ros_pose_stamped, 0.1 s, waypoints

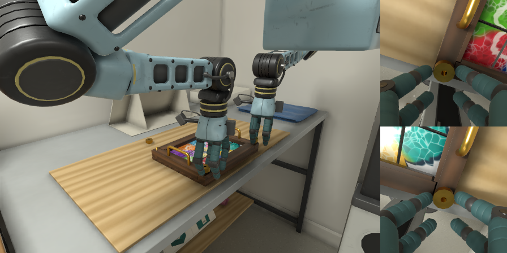R 213 -125 57, 1 0 -100, 32 -95 1, 25, tips 18 -20 130, 19 21 131, -19 16 129, -19 -17 129. L 213 115 57, -1 0 -100, 32 -95 -1, 26, tips 18 21 131, 19 -21 131, -19 -20 131, -19 20 131. Base. Camera -76 490 332, 65 -68 -34, -72 -69 -1
right_pose: {position: {x: 0.2134, y: -0.1252, z: 0.0568}, orientation: {x: 0.987, y: 0.160, z: 0.003, w: 0.002}}
right_gripper: {position: 0.0245}
right_thumb: {thumb_x: 0.0182, thumb_y: -0.0201, thumb_z: 0.1304}
right_index: {index_x: 0.0186, index_y: 0.0206, index_z: 0.1311}
right_middle: {middle_x: -0.0186, middle_y: 0.0165, middle_z: 0.1294}
right_ring: {ring_x: -0.0186, ring_y: -0.0168, ring_z: 0.1292}
left_pose: {position: {x: 0.2132, y: 0.1145, z: 0.0569}, orientation: {x: -0.987, y: -0.161, z: 0.003, w: 0.002}}
left_gripper: {position: 0.0260}
left_thumb: {thumb_x: 0.0185, thumb_y: 0.0212, thumb_z: 0.1308}
left_index: {index_x: 0.0186, index_y: -0.0210, index_z: 0.1310}
left_middle: {middle_x: -0.0186, middle_y: -0.0202, middle_z: 0.1306}
left_ring: {ring_x: -0.0186, ring_y: 0.0202, ring_z: 0.1306}
base: {forward: 0.0000, left: 0.0000, turn_left: 0.000}

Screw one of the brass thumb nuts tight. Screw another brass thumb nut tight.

right_pose: {position: {x: 0.2240, y: -0.1366, z: 0.0573}, orientation: {x: 0.828, y: 0.560, z: -0.002, w: 0.000}}
right_gripper: {position: 0.0239}
right_thumb: {thumb_x: 0.0182, thumb_y: -0.0203, thumb_z: 0.1304}
right_index: {index_x: 0.0186, index_y: 0.0203, index_z: 0.1310}
right_middle: {middle_x: -0.0186, middle_y: 0.0190, middle_z: 0.1303}
right_ring: {ring_x: -0.0186, ring_y: -0.0203, ring_z: 0.1305}
left_pose: {position: {x: 0.2245, y: 0.1032, z: 0.0567}, orientation: {x: -0.827, y: -0.562, z: 0.001, w: 0.000}}
left_gripper: {position: 0.0259}
left_thumb: {thumb_x: 0.0185, thumb_y: 0.0209, thumb_z: 0.1307}
left_index: {index_x: 0.0186, index_y: -0.0207, index_z: 0.1310}
left_middle: {middle_x: -0.0186, middle_y: -0.0208, middle_z: 0.1309}
left_ring: {ring_x: -0.0186, ring_y: 0.0203, ring_z: 0.1308}
base: {forward: 0.0004, left: 0.0001, turn_left: 0.000}
